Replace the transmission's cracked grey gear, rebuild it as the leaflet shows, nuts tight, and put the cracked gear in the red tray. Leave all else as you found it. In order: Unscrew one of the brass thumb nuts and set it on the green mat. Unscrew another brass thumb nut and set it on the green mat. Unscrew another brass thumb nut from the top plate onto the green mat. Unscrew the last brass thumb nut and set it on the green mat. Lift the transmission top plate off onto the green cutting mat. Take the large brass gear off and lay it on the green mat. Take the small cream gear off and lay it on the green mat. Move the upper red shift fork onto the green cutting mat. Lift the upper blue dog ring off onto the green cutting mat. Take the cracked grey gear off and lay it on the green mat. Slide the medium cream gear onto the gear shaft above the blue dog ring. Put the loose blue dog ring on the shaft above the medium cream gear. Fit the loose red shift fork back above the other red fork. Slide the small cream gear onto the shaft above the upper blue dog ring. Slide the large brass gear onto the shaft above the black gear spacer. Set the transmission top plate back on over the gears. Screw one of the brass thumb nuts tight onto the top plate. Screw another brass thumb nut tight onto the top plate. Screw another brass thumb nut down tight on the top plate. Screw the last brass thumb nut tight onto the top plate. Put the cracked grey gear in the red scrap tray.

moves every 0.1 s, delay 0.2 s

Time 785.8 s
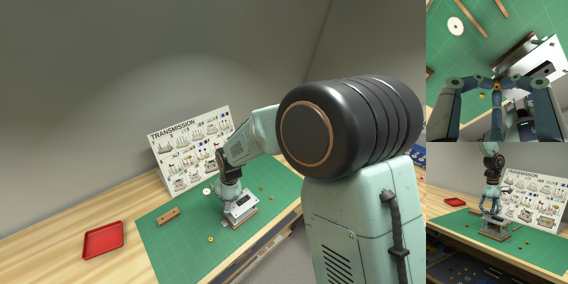C541 R512661342500600501575500434012t500487632i512507632m487507633e534531290

Rt500503498i496498497m504497496
hold
R500500500500495500500
R500500500500475500500
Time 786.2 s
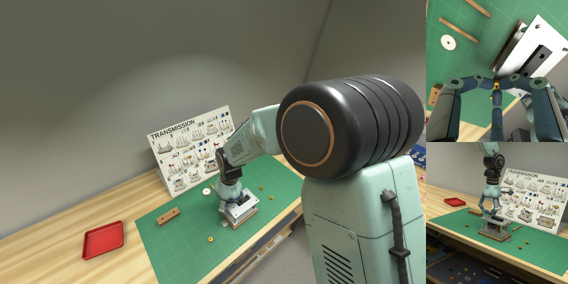C541 R512660342500600500559501419011t500486632i511506632m489507633e534531290

R500500500500453500500
R500501500500443500500
R500501500500440500500
R500500500500440500500m504498498
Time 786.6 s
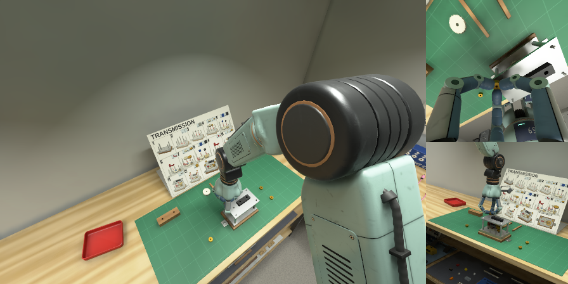C541 R512660342500600501590501456010t500487632i511507632m488507632e534531290

R500500500500441500500
R500501500500442500500
R500501499500441500500m504499497
R500501499500440499500
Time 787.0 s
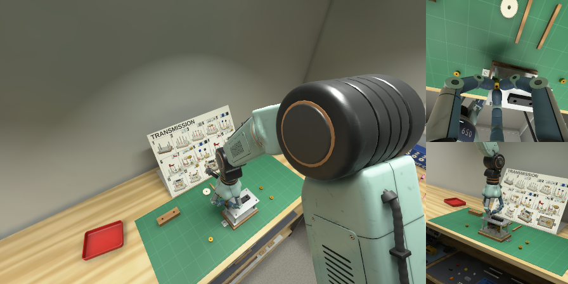C541 R512660342500600501595500532010t500487632i511507632m488507632e534531290

R500501500500440499500
R501501500499441500500
R501500500499440500500
R501501500500440500500
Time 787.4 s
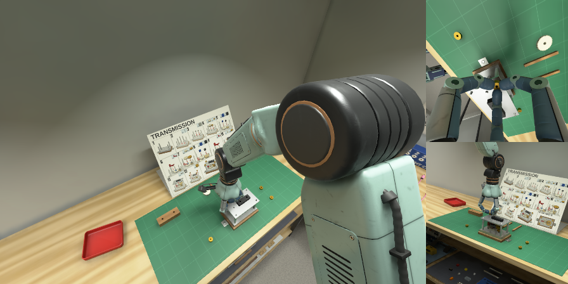C541 R512660342500600501524499597010t500487632i511507632m489507632e534531290

R501501500500441500500
R500501500500441500500t500503498i496497498m505498498
R500501500500441500500i495496497m505498497
R501501500500441499500t500504498m506497497
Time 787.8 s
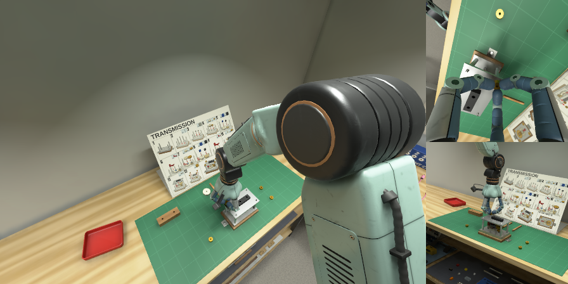C541 R512660342500600501438499578010t500487632i511507632m489507632e534531290

R501501500500440499500t500505497i494495496m507497496
R500501500500440500500
R500501500500440500500
R500501500500441500500
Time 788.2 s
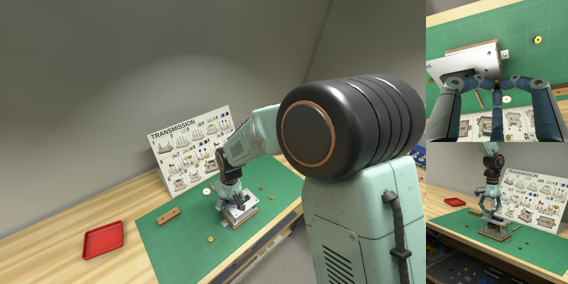C541 R512660342500600501400500501010t500487632i511507632m489507632e534531290

R500501500500440499500
R500501500500440499500
R500501500500440500500t500504498i495496497m505497497
R500501500500441500500t500501499i498499499m502499499
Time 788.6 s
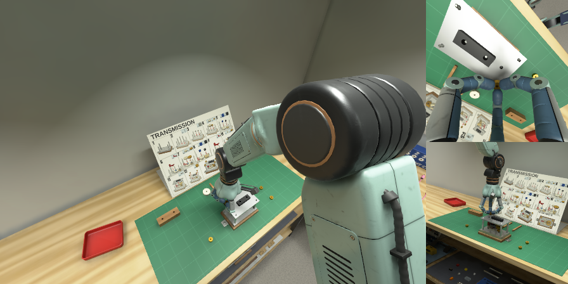C541 R512660342500600501437501423010t500487632i511507632m489507632e534531290

R500501500500449500500t500499500i501501500m499501500
R500501500500490500500t500497500i503502500m497502500
R500501500500534500500t500497500
R500500500500556500500
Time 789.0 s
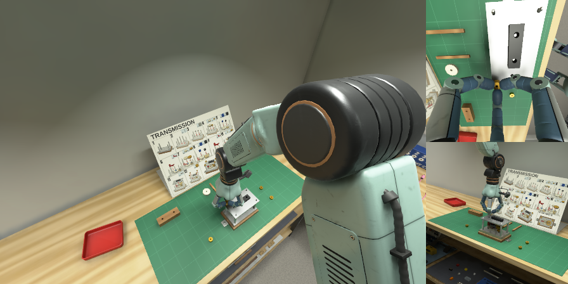C541 R512660342500600501505501400010t500487632i511507632m489507632e534531290

R500500500500559500500t500498500m498500500
R500500500500560500500t500499501i501500501
R500500500500560500500t500499501
R500500501500559500500
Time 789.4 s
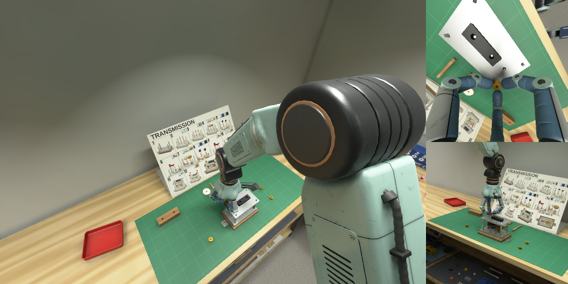C541 R512660342500600501442500419017t500484632i514509632m486509632e534531290

R500500500500560500500
R500500500500559500500
R500500500500559500500
R500500500500560500500
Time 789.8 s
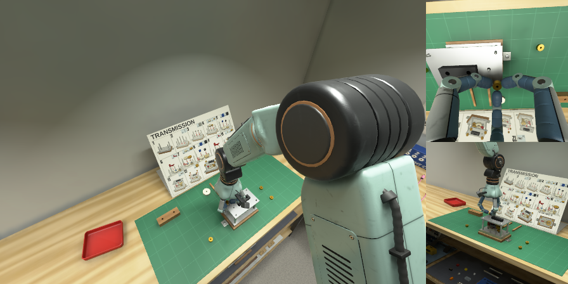C541 R512660342500600501400500495018t500483633i515508633m485509632e534531290

R500500500500561501500
R500500500500560501500
R500500500500560500500
R500501500500559500500
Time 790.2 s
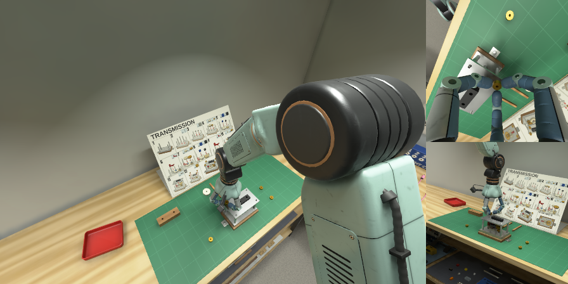C541 R512660342499600501443499582018t500483633i515508633m485509632e534531290

R500501500500559500500
R500500500500559500500
R500499500500559500500
R500500500501560500500
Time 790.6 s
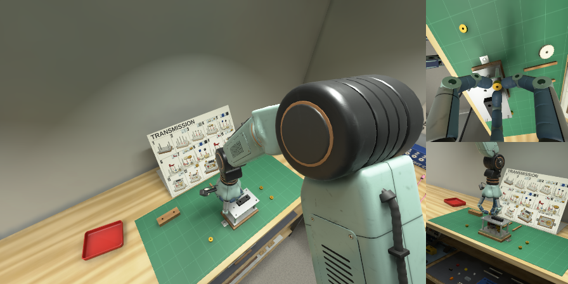C541 R512661342500600500528500596018t500483633i515508633m485509632e534531290

R500500500501561500500
R500500500500559500500
R500500500500560500500
R500500500500559500500
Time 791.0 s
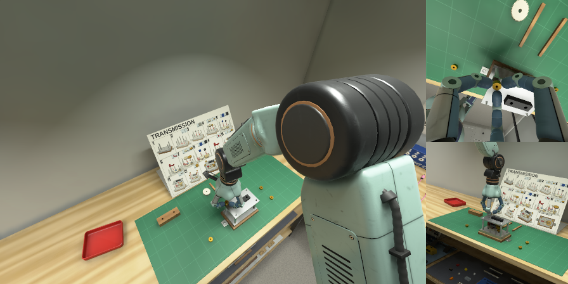C541 R512660342500600501593500537018t500483633i515508633m485509632e534531290

R500500500500559500500t500505500i495497500m504498501
R500500500500559500500
R500500500501555500500t500505500i495497500m504498500
R500500500501535500500t500499500i499500500m505497500
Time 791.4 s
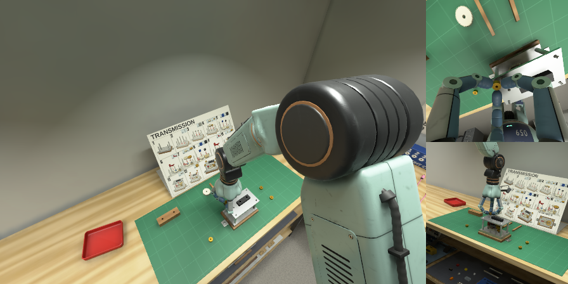C541 R512661342500600500587500451014t500485633i513507633m487508633e534531290

R500500500500512500500t500501498i496499497m503497497
Rt500504497i493497495m506496495
Rt500505497i492497495
R500500500500496500500i494497496m505496496
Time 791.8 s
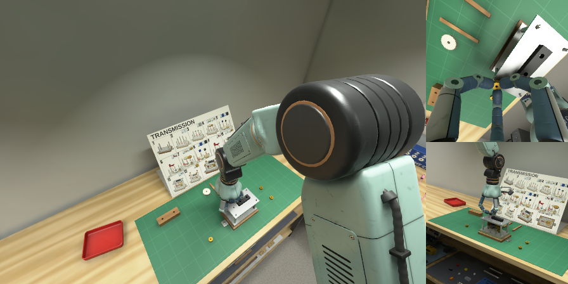C541 R512660342500600501559501420011t500486632i512506633m489507633e534531290

R500500500500475500500
R500500500500453500500
R500500500500443500500m506496495
R500500500500440500500i494496495m507496494
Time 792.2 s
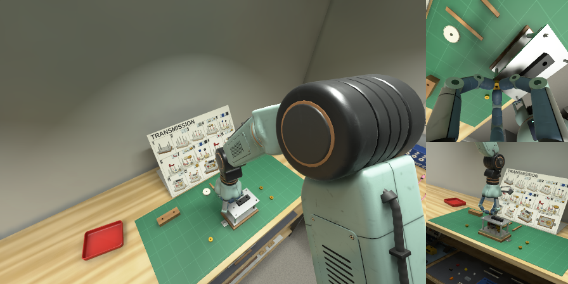C541 R512660342500600501572501430010t500487632i511506632m488507633e534531290

R500501500500440500500t500505497i493495495m508495494
R500501500500441500500
R500500499500441500500
R500500499500441499500
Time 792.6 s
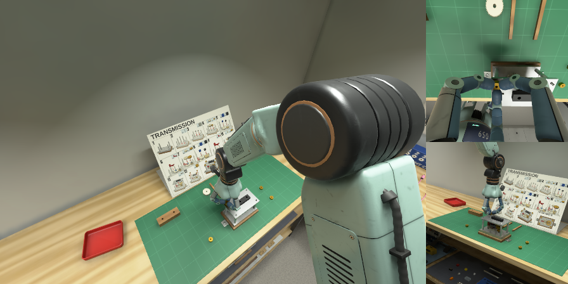C541 R512660342500600501598500522010t500487632i511506632m488507633e534531290

R500500499500441499500
R500500499499441500500
R501500500499441500500
R501500500500441500500
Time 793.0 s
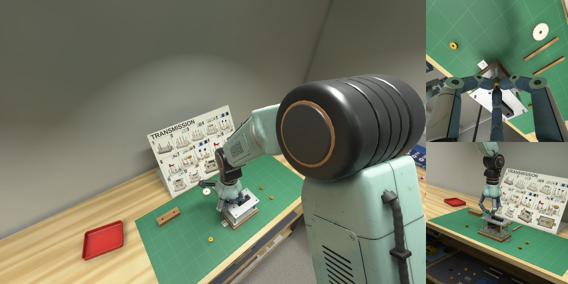C541 R512660342500600501544499590010t500487632i511506632m489507633e534531290

R501500500500441500500
R501501500500441500500
R501501500500441500500
R501500500500440500500
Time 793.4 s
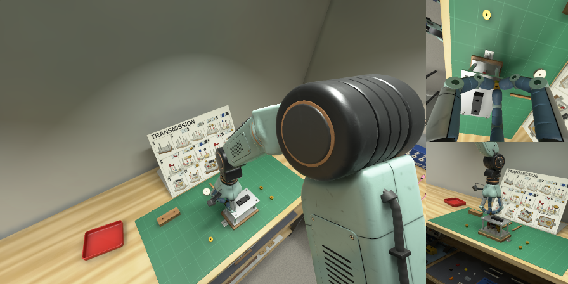C541 R512660342500600501458499591010t500487632i511506632m489507633e534531290

R501500500500442499500
R501501500500440499500
R501501501500441500500
R501500501500440500500
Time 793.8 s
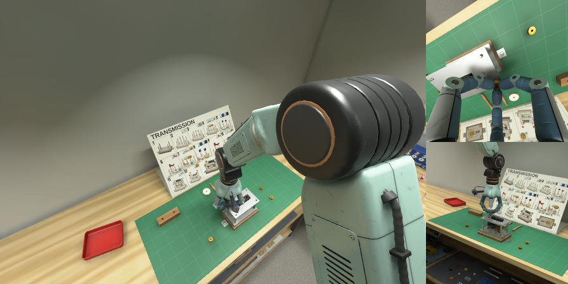C541 R512660342500600501403500524010t500487632i511506632m489507633e534531290

R501500501500440500500
R500501501500441500500
R500501501500440500500
R500500501500440500500t500504498i495496497m506496495
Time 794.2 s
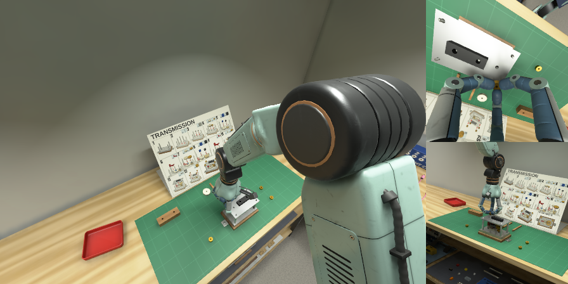C541 R512660342500600500414500448010t500487632i511506632m489507633e534531290

R500500501500441500500t500501499i498498499m502499498
R500501501500449500500t500499500i501501500m499501500
R500501501500490500500t500497500i503502500m497502500
R500500500500535500500t500496500m497502500
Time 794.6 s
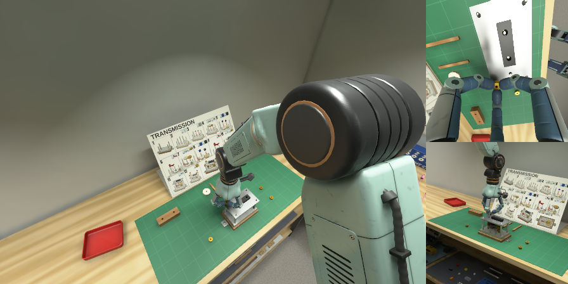C541 R512660342500600500488500401010t500487632i511506633m488507633e534531290

R500500500501555500500i503501500
R500500500501559500500i502501500m498501500
R500500500500560500500
R500501500500559500500
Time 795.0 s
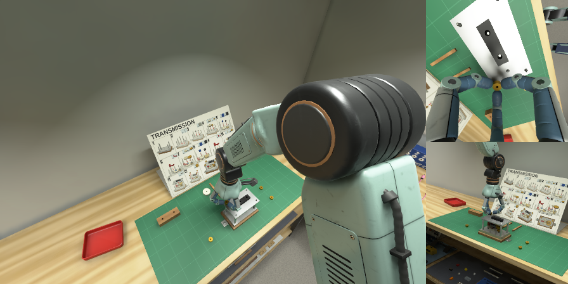C541 R512660342500600501451501413018t500483632i514508632m485509633e534531290

R500501500500560500500i501500500
R500500500500559500500
R500500500500559501500
R500501500500559501500
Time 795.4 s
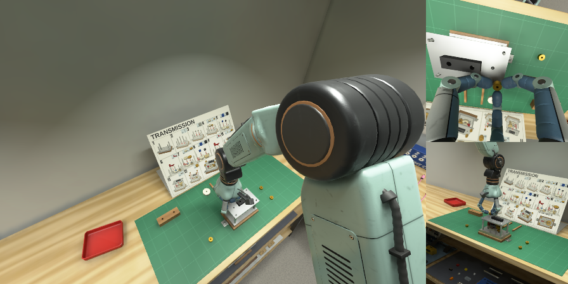C541 R512660342500600501401500485019t500482632i515509632m484509633e534531290

R500501500500560500500
R500500500500560500500
R499500500500560500500
R500500500500560500500
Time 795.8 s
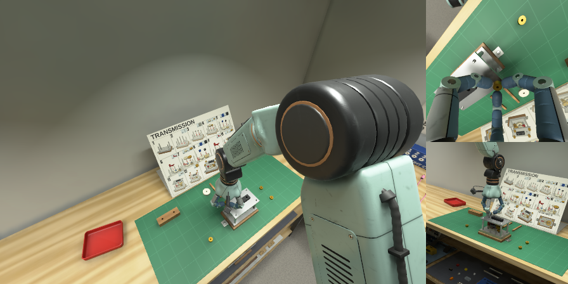C541 R512661342500600501418499558020t500482632i515509633m484509633e534531290

R500500500500559500500
R500500500500560501500
R500500500501559501500
R500500500500559500500
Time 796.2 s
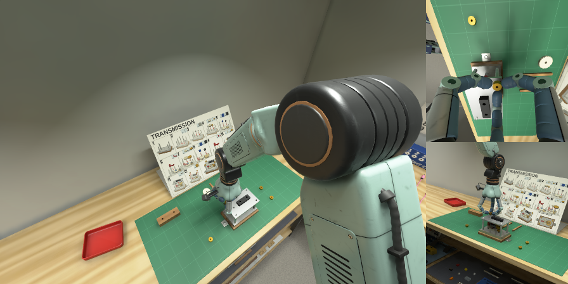C541 R512661342500600500496500600020t500482632i515509633m484509633e534531290

R500500500500558500500
R500500500500559500500
R500500500500559500500
R500500500500560500500
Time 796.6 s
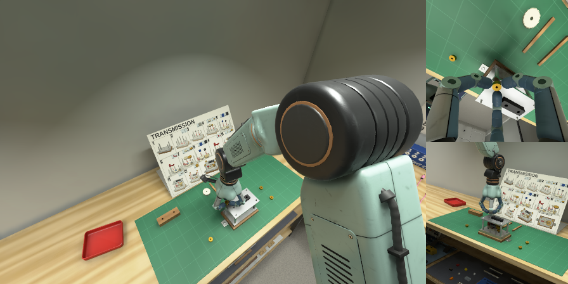C541 R512661342500600501582500558020t500482632i515509633m484509633e534531290

R500500500500560500500
R500500500500560500500t500505501i496498500m504497500
R500500500501560500500
R500500500501556500500i496498500m504497500
